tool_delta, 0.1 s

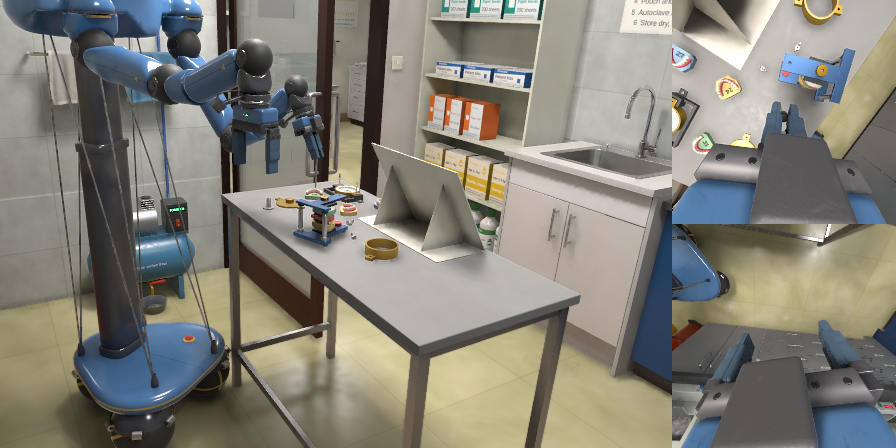R -164 305 1212, 0 100 0, 76 0 -65, 94. L -44 412 1782, 33 91 -24, -59 0 -81, 11. Base. Camera 648, 1 34 94, 100 -4 0

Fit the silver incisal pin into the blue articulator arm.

R500500500500500500500 L555503514503501494489 B500500500
